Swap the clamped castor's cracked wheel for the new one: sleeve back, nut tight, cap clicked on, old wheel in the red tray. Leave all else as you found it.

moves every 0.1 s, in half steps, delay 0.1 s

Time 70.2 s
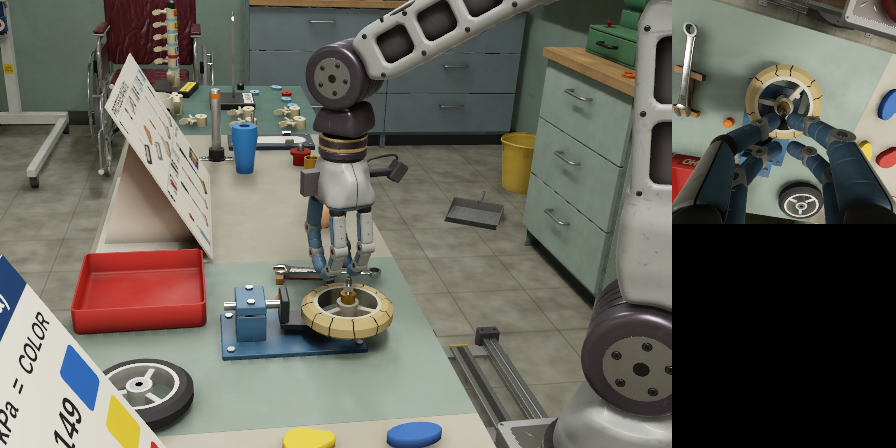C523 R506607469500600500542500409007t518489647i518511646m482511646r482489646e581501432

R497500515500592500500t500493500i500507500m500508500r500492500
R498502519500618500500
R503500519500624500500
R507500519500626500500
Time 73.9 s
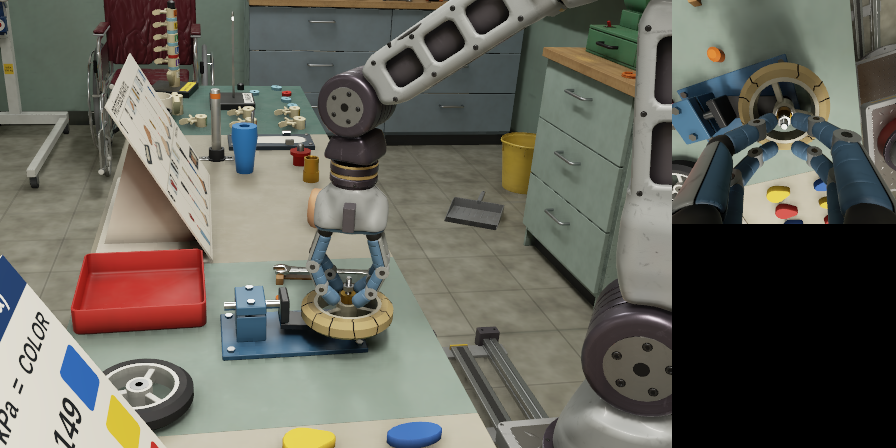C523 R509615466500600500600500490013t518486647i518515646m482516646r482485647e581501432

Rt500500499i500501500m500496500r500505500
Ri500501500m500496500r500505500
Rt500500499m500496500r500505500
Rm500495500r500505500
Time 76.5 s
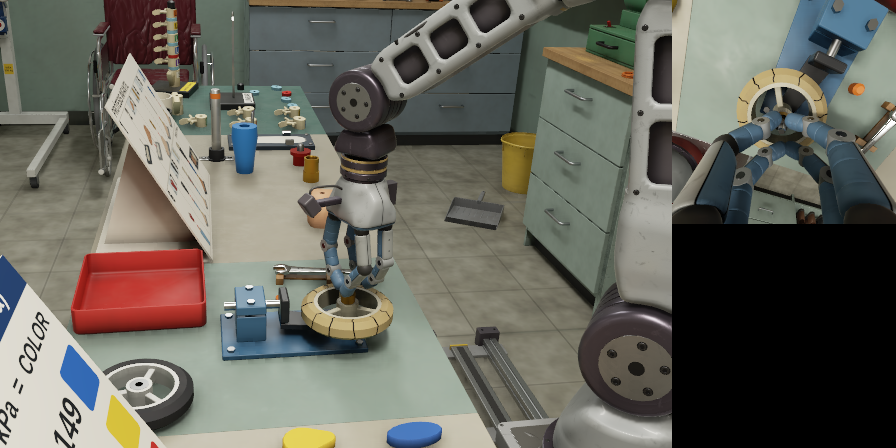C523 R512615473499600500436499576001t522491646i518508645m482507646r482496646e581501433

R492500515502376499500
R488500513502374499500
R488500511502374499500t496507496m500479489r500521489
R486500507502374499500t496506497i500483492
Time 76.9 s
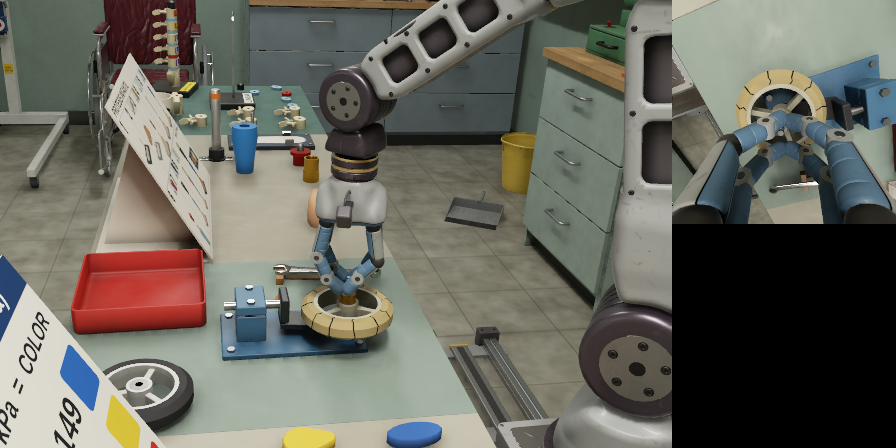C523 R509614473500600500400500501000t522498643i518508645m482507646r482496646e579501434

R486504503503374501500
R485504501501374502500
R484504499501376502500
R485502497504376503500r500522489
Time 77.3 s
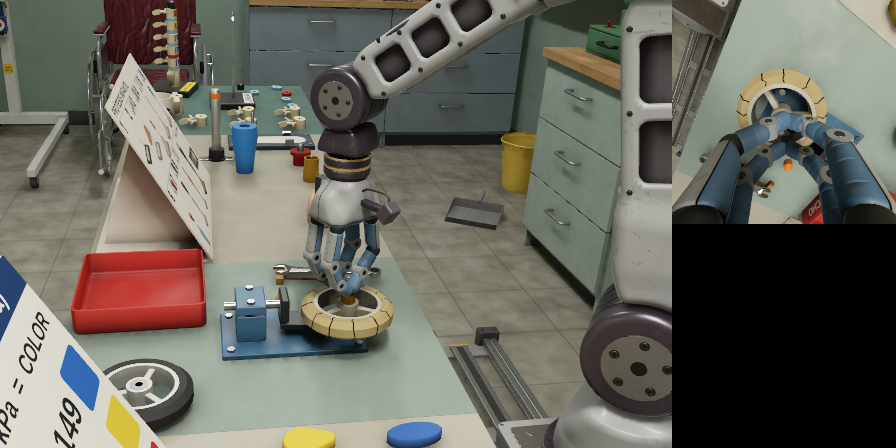C523 R507614472501600499434500425000t522502641i518508645m482507646r482496646e577501435

R486500494502374504500i500481491
R488500490502374504500
R492502488502374504500m500478489r500522488
R495502487502374504500
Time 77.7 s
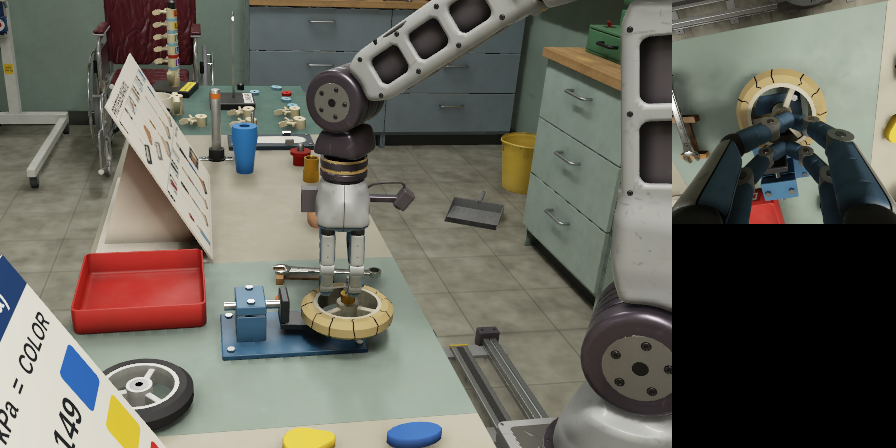C523 R507614469502600499514499401000t522504640i518509646m482507646r482497647e577501435

R495502491499400503500
R491502496499442503500
R488502499501478502500
R488502499501494502500r500519489
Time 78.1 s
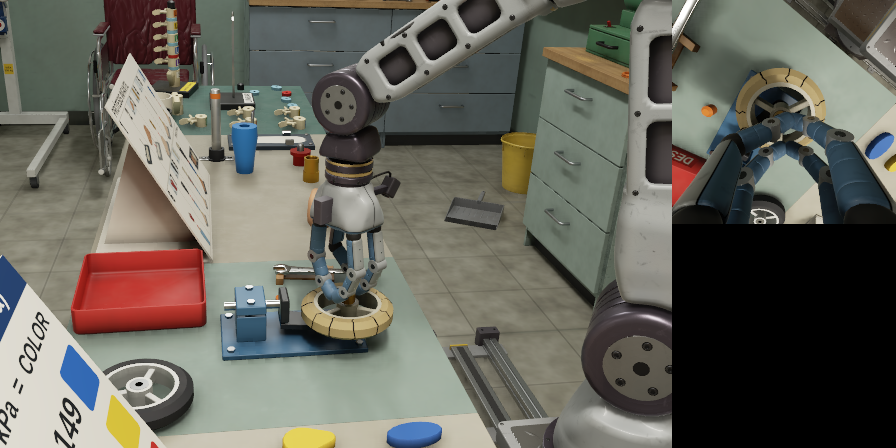C523 R508614468501600500572499431000t522505639i518510647m482507647r482497647e579501433

hold
hold
R496500502t497503499i500472485m500472484r500526484
R505498504t497509495i500464477m500464476r500534476
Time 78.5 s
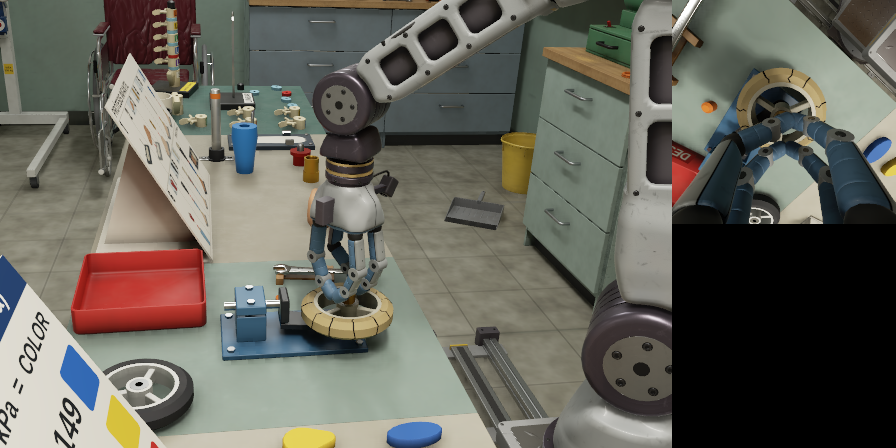C523 R508614468501600500574499433000t522505639i518511647m482507647r482496647e579501433

R505496504t498503498i500474484m500474484r500524484
Rt498489504i500493495m500495495r500502495
R500496500t498479506i500508499m500511499r500487499
R500496500t498479507i500510500m500513501r500486501
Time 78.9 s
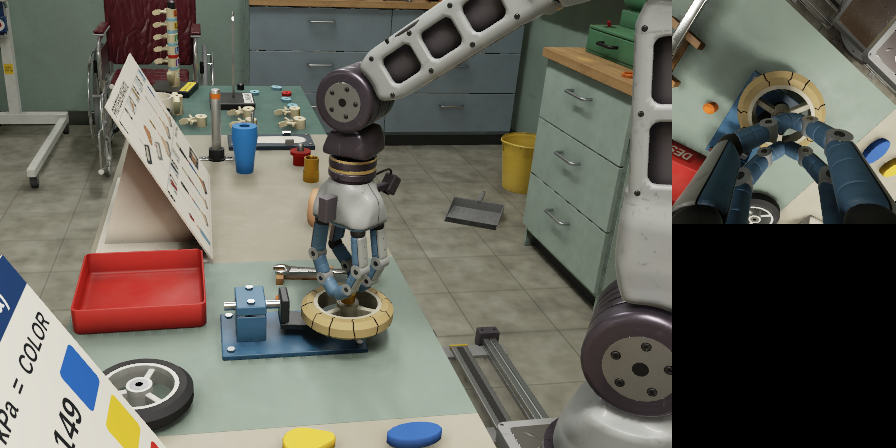C523 R509613468500600500574500433000t520500641i518509646m482506645r482494646e581501433

R500494500t499486504m500512502r500488502
Rr500493501
hold
hold
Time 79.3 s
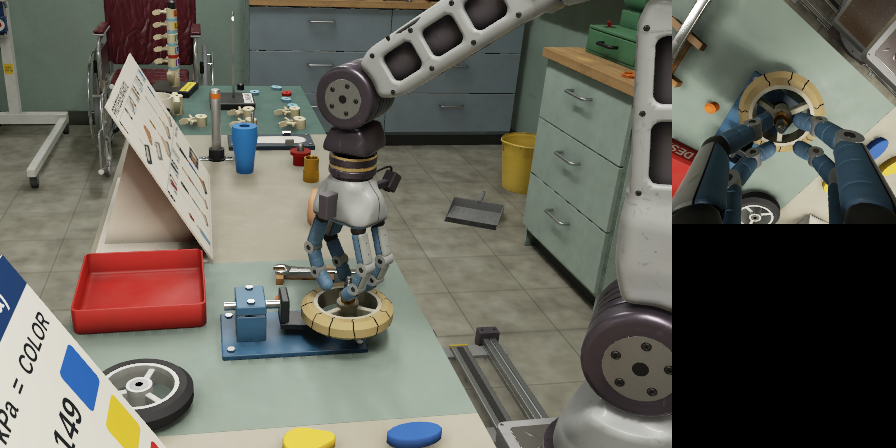C523 R509613468500600500574500433021t519481647i518519647m482519647r482482647e581501433

hold
R489504497500514500500
R481510494500530500500
R483512497500540500500
R492508502500540500500
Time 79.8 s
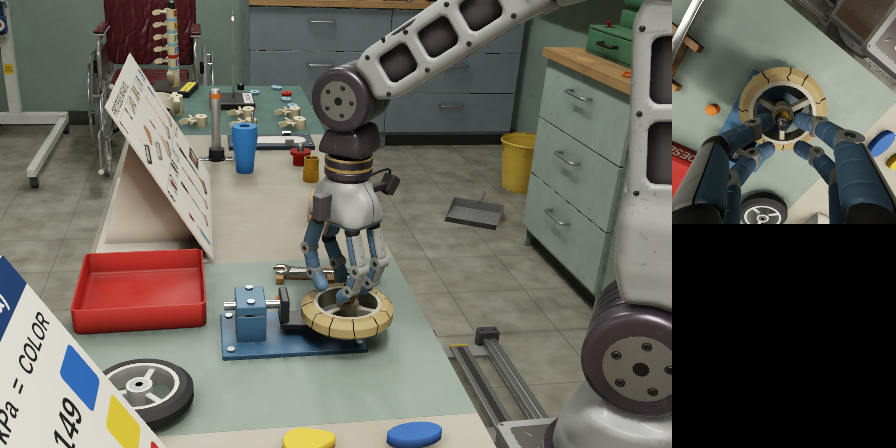C523 R507614468500600500568500426022t519481647i518519647m482519647r482481646e579501433

R496504505500532500500
R497502504500522500500
hold
R500500500500504500500
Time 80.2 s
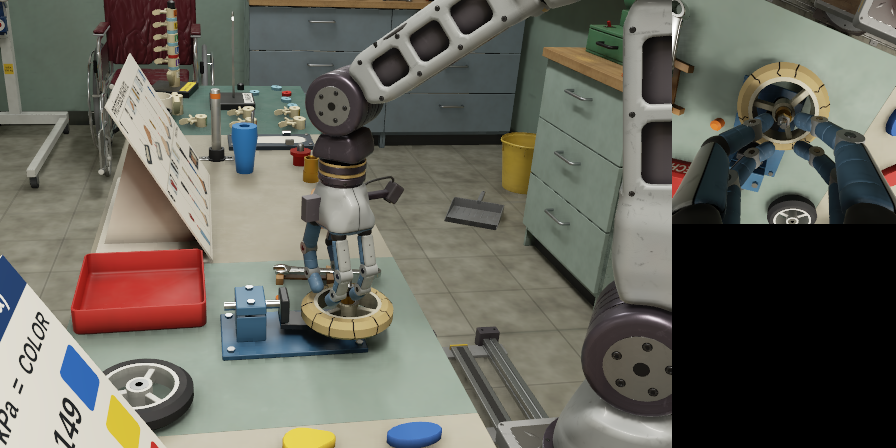C523 R506615468500600500549500413022t519481647i518519647m482519647r482481646e577501434

hold
hold
R497500508500546500500
R497500515500592500500
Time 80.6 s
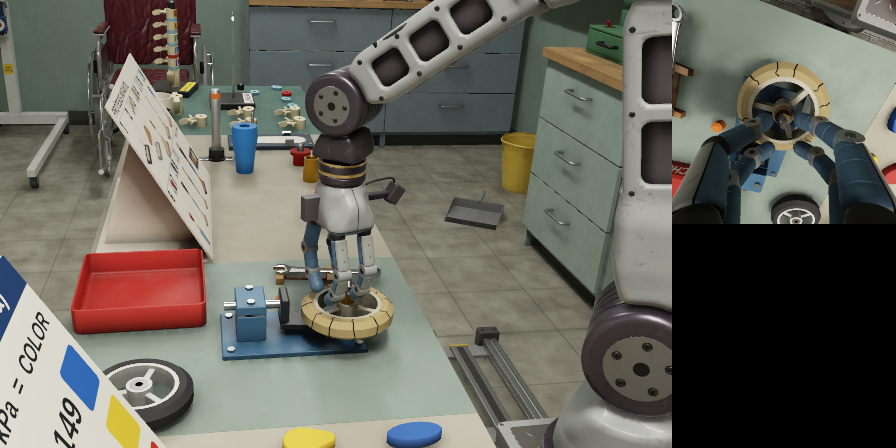C523 R506615468500600500548500412022t519481647i518519647m482519647r482481646e577501434

R498502519500618500500
R502500517500616500500t500502500i500498500m500498500r500501500
R503500514500596500500t500505500i500495500m500495500r500505500
R503500510500570500500
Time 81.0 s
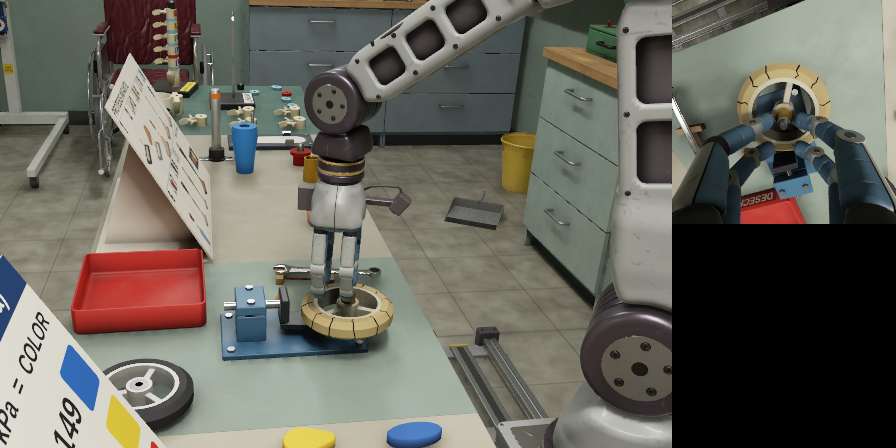C523 R506615471500600500478500402021t519482647i518519647m482519647r482481646e576501435

R503500505500538500500t499505500i500495500m500495500r500505500
R501500502500516500500t499501500i500498500m500498500r500501500
Rt500505498i500493497m500493497r500506497
R500500500500502500500t500509496i500486494m500487494r500513494
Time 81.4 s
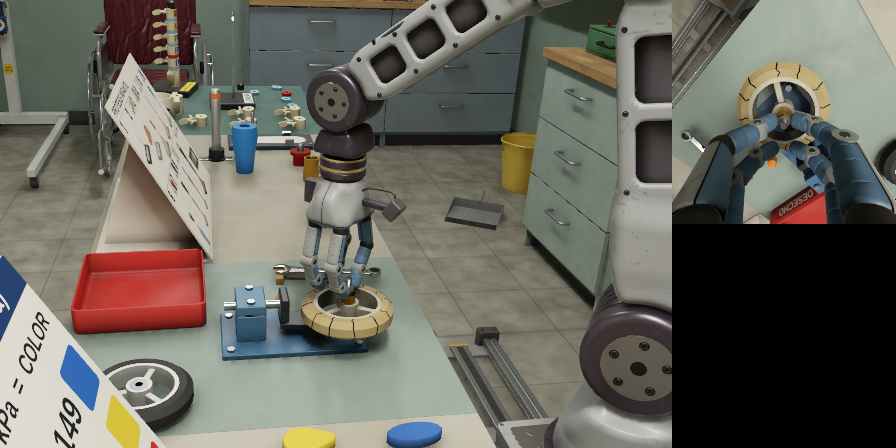C523 R506615473500600500448500415012t518486647i518514647m482513647r482486647e576501436

Rt500514494i500481491m500482491r500518492
R501500502500506500500t500513494m500487494
R504500503500532500500t500513494i500482492m500488495
R505500506500560500500
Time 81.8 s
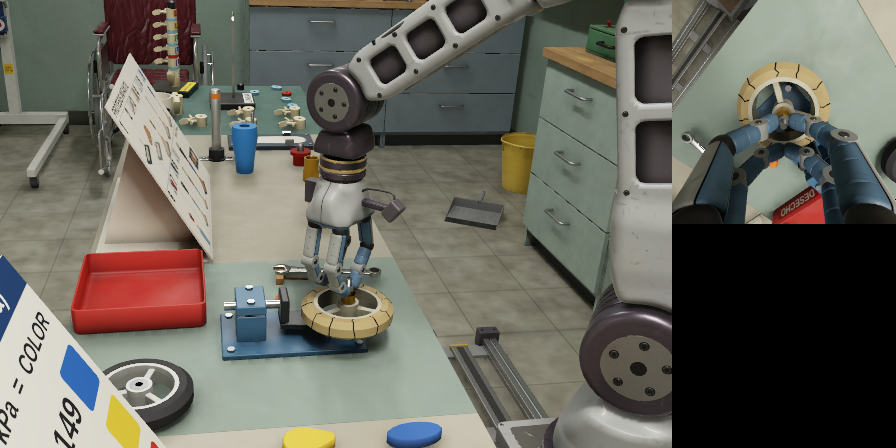C523 R506615473500600500446500416008t518488646i518512646m482505643r482494643e576501436

R509498509500576500500r500511495
R510498506500574500500
R506498504500550500500
R503500501500522500500
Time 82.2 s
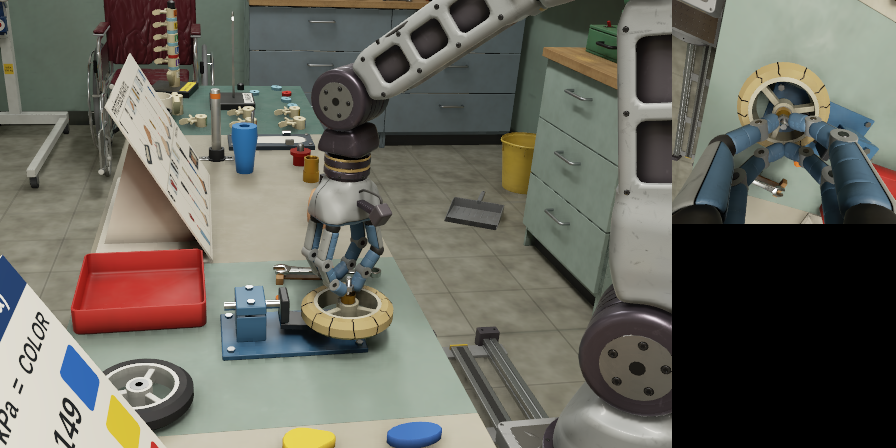C523 R507615474500600500417500444008t518488646i518512646m482505643r482494643e577501435

R500500500500506500500
hold
R500498500500502500500
hold
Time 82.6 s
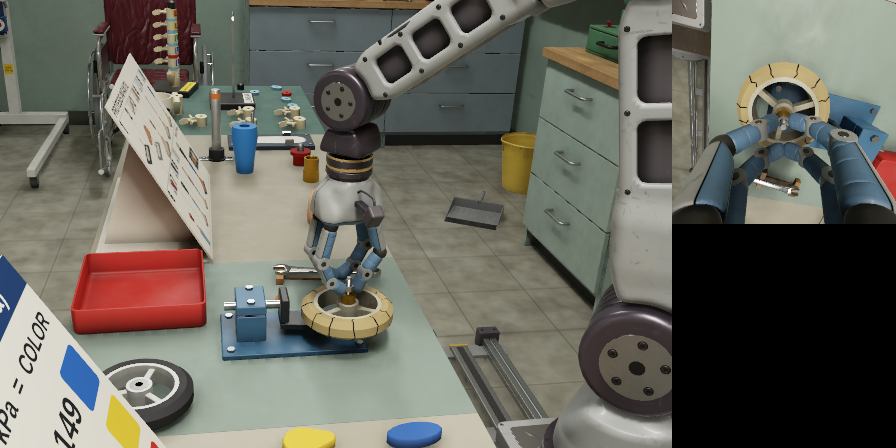C523 R508615474500600500409500458008t518488646i518512646m482505643r482494643e577501435

hold
hold
R500498500500496500500
R497496499500490500500
R496496497500474500500
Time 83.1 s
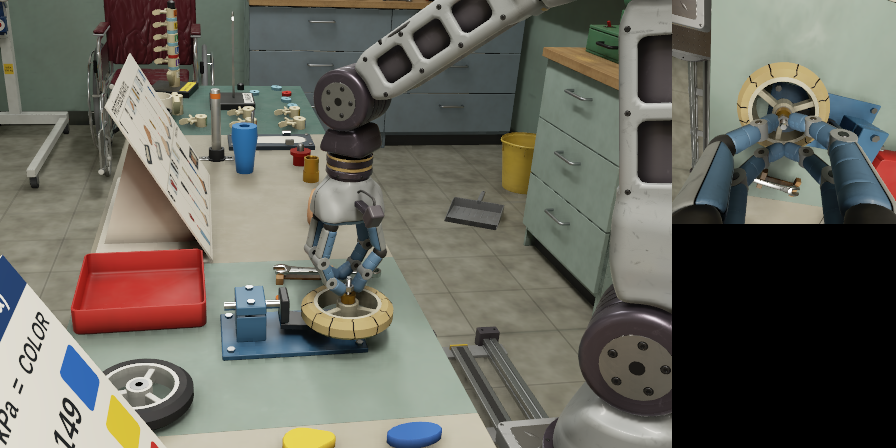C523 R508615474500600500409500458008t518488646i518512646m482505643r482494643e577501435

R494496496499458498500
R493496495499444498500
R492496493500434500500
R492496488498416501500
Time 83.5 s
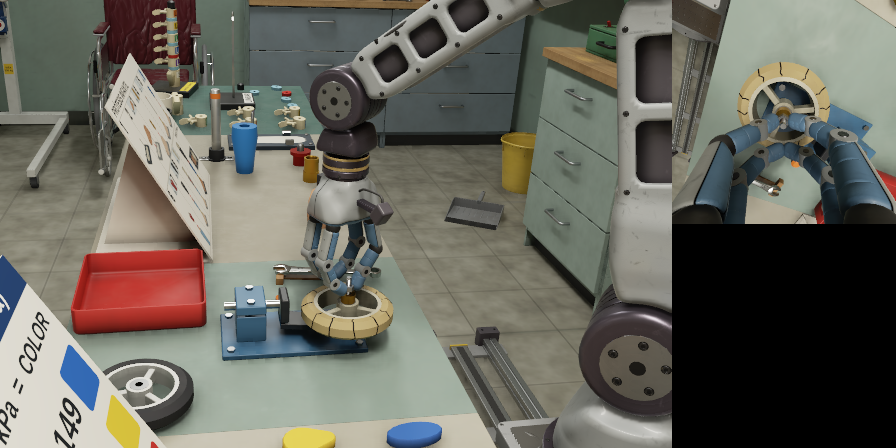C523 R507615474500600500420501440008t518488646i518512646m482505643r482494643e577501436

R493496486500400500500
R495494485500392500500
R499496485500398500500
R499500489500432500500
